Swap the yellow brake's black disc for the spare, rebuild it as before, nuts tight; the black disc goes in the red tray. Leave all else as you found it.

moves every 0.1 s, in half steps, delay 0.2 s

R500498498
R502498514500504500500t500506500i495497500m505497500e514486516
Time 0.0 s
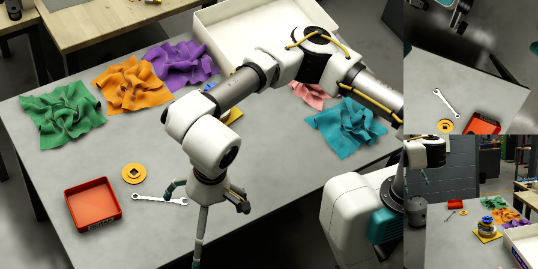C555 R516810405500600500407500464175t500404700i583548700m417548700e568756474

R506498537500512500500t500512500i490494500m510494500e531460532
R510498572500520500500t500511500i490494500m510494500e554442553
R515498600500524500500t500511500i491495500m509495500e571452565
R516498621500526500500t500511500i490495500m510495500
R517498629500526500500t500511500i491495500m509495500
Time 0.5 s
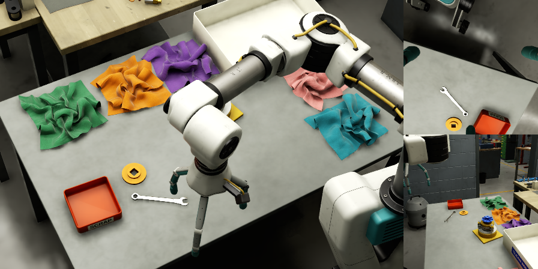C555 R517810412500600500404500471154t500417700i572541700m428541700e572751478

R517498633500526500500t500511500i491495500m509495500
R517498633500524500500t500511500i491494500m509494500
R517498633500524500500t500511500i491494500m509494500
R517500633502524500500t500511500i490494500m510494500
R516504623502526500500t500511500i490495500m510495500
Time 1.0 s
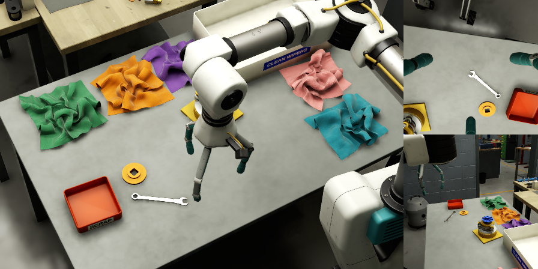C555 R520810439500600499401500489117t500436700i557533700m443532700e589748492

R514510606502526498500t500511500i490495500m510495500
R509510576500520498500t500512500i490494500m510494500
R505506541t500512500i490494500m510494500
Rt500512500i490494500m510494500
R500500502502502500500t500512500i489494500m511494500
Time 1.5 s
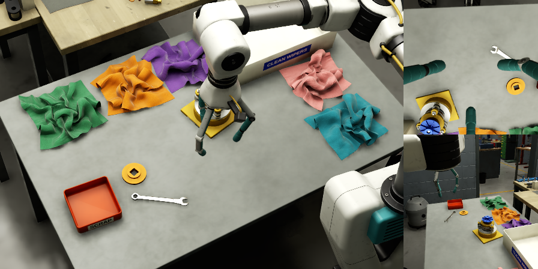C555 R523811462500600499400500506079t500456700i540523700m460523700e602749499

Rt500511500i489494500m511494500
Rt500506500i495497500m505497500
Rt500503500i495497500m505497500
Rt500505499i494497499m506497499
R499498508500508500500t500501500i498499500m502499500
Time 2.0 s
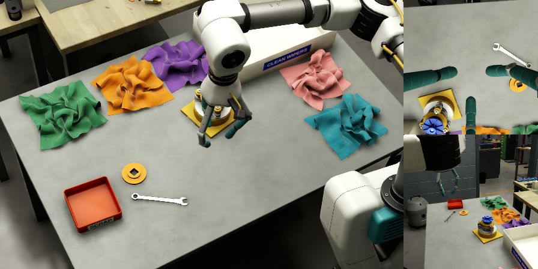C555 R524812463500600500400500507047t500472700i527515700m473515700e604749500

R503498529500522500500
R504498555500534500500t500498500i501500500m499500500
R507498575500542500500
R508498589500544500500
R509498596502546500500
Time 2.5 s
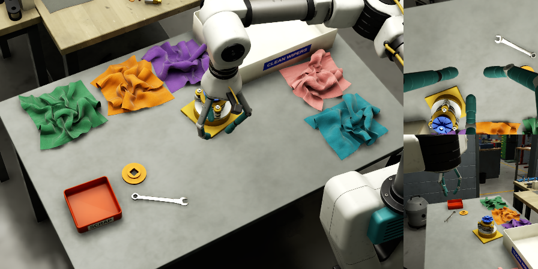C555 R524811469500600500402500520041t500473700i523514700m477514700e606749501

R509498598502546500500
R509498598502544500500
R509498598500544500500
R509498600500544500500
R510498592500546500500
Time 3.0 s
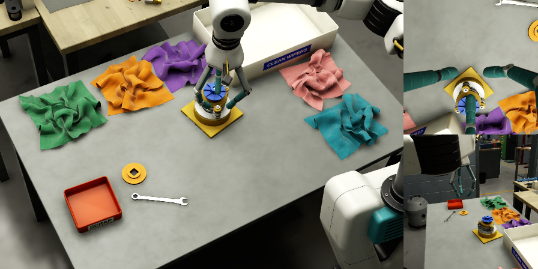C555 R526811489500600500413500550041t500473699i523513699m477513699e613749503

R507498577502546500500
R505498557502538500500
hold
hold
hold
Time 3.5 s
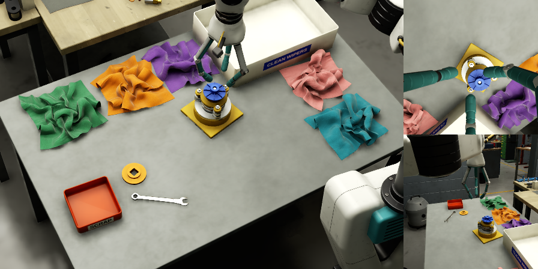C555 R528811506500600500432500574041t500473699i523513699m477513699e616749504

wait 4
R498496496
hold
hold
hold
R504498498500502500500 B500502501
R510498501 B500504502
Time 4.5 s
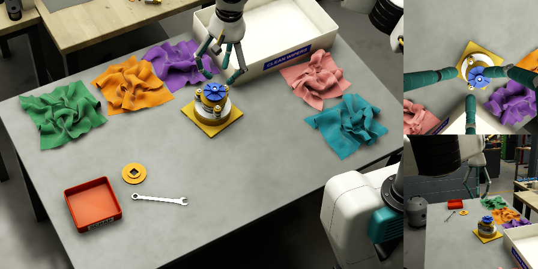C555 R528811507500600500434500575041t500473699i523513699m477513699e616749504

R516498504 B500506502
R521498507 B500507503
R529498510500502498500 B501509504
R535498512 B501510505
R538498515500504500500 B501512506
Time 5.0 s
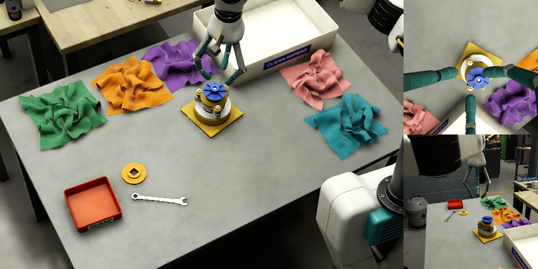C555 R527811506499600500434500575041t500473699i523513699m477513699e615749504

R544498516500504500500 B500513507
R548496517500504500500 B500514507
R552498517 B500515507
R556498518500504500500 B501515507
R558498521 B501516507
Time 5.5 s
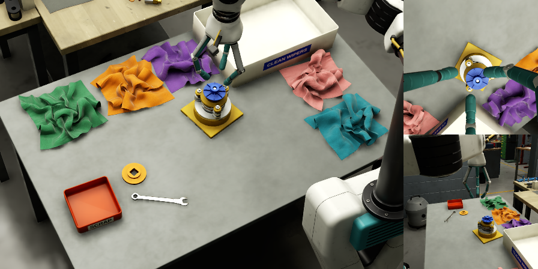C555 R526811506500600500434500575041t500473699i523513699m477513699e614750504

R559498521500504500500 B501516508
R557498521500504498500 B500516508
R556498520500504498500 B500516508
R555498520500504500500 B501515507
R553498520500504500500 B501514507
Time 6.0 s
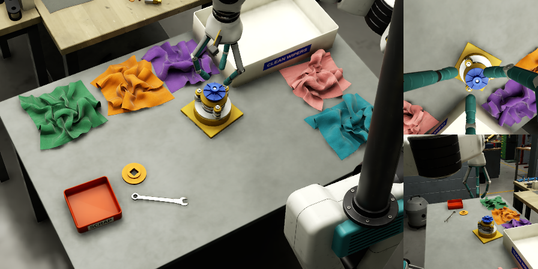C555 R526811506500600500434500575041t500473699i523513699m477513699e614750503

R552498518500504500500 B501514506
R548498515 B500513506
R542498514500504498500 B500511506
R538498512 B500510505
R534498511 B501509504
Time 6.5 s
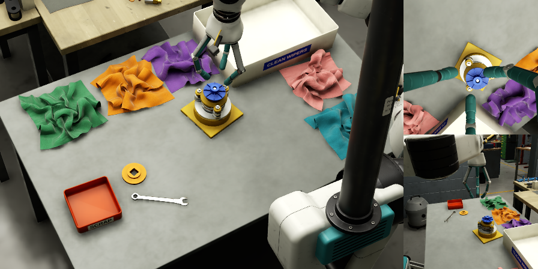C555 R526811506500600500434500575041t500473699i523513699m477513699e614751502

R527498508500502500500 B501507503
R519496506 B500505502
R513496505
R508496502
R504498499
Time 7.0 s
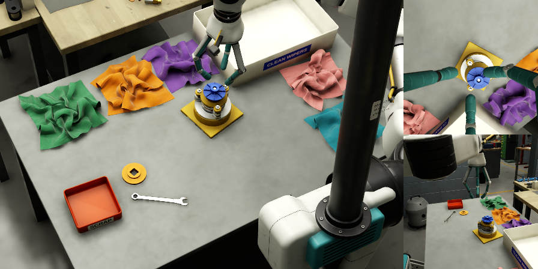C555 R527811506500600500434500575041t500473699i523513699m477513699e615751500

hold
hold
hold
R496516507t500502500i498499500m502499500
R496536520t500503499i495498499m505498499
R496554530t500513497i483491495m517491495
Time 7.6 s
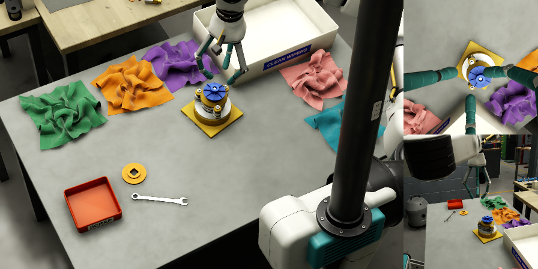C555 R528811507500600500434500575041t500473699i523513699m477513699e616751500

R494560536t500502499i497498499m503498499
R494564536t500497502i505502502m495502502
R492564535
R492566535
R493566531
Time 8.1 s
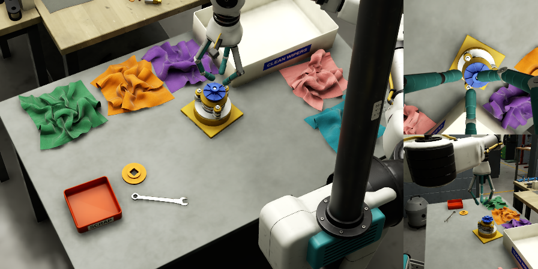C555 R527821513500600500434500575028t500478699i517510698m483510698e615756500

R497566524
R499560514
R499540506
hold
R498504498
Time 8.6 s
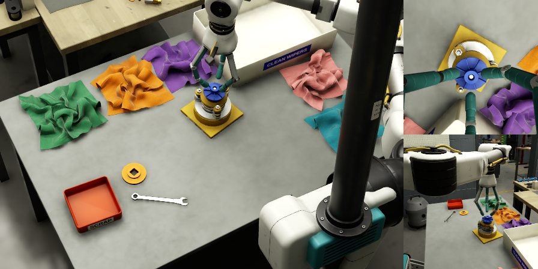C555 R526835519500600500434500575035t500476700i520512700m480512700e613762500

hold
hold
hold
R500500498
R500504498
R500506498
